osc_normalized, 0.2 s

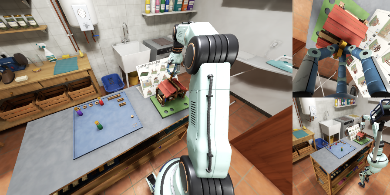R 477 -288 290, -7 2 -100, 99 -8 -7, 6, tips 0 -15 147, 7 6 145, -6 6 145. Base. Camera 41 171 684, 60 -33 -73, -48 -87 0

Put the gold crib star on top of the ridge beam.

[-0.001, -0.115, -0.061, 0.000, 0.000, 0.000, 1.00, 0.000, 0.000, 0.000, 0.000, 0.000, 0.000, 0.000, 0.000, 0.000, 0.000, 0.000, 0.000]
